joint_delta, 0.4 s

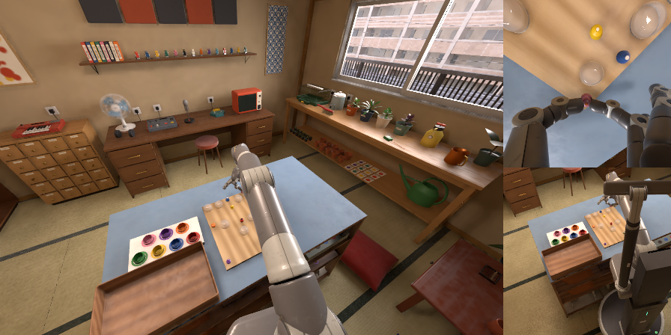R joints -2 69 -8 45 -14 78 -76, 813 -10 60, 1 0 -100, 64 77 0, 8, tips 0 -18 158, 30 111 167, 0 14 160, -30 111 167. Torso joints 791. Base. Camera 24 135 853, 77 -20 -61, -25 -97 0

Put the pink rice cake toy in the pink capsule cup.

R425425499621520446614492t500501498i500500500m500498498r500499500
